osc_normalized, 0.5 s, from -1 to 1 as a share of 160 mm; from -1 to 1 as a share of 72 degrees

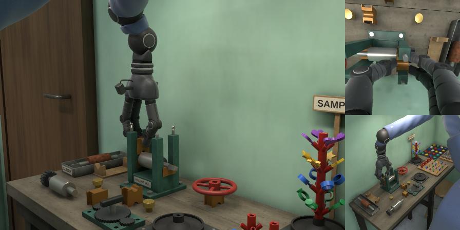R 695 56 951, -1 5 -100, -17 98 5, 21, tips 0 -22 176, 15 21 178, -15 21 178. Camera 226 -844 1172, 53 83 -15, 84 -54 -1

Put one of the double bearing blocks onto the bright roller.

[-0.001, -0.001, -0.087, 0.000, 0.000, 0.000, 0.92, 0.000, 0.000, 0.000, 0.000, 0.000, 0.000, 0.000, 0.008, 0.002]
